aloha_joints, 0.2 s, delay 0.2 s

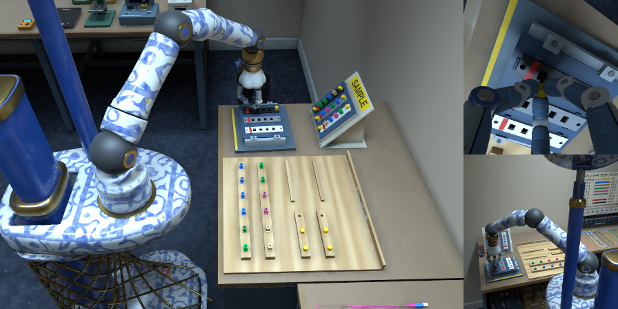R joints -60 48 -16 76 14 58 41, 425 429 83, 1 0 -100, 100 1 1, 7, tips 0 -10 146, 10 6 146, -11 6 146. Torso joints 535. Base. Camera 349 -694 962, 0 70 -71, 100 -1 -1
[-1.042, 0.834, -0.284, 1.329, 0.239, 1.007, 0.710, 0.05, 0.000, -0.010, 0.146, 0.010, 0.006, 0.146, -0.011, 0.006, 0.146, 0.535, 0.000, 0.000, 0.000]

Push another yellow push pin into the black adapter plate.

[-1.044, 0.855, -0.281, 1.315, 0.241, 1.000, 0.716, 0.00, 0.000, 0.000, 0.140, -0.003, -0.001, 0.139, 0.003, -0.004, 0.136, 0.535, 0.000, 0.000, 0.000]
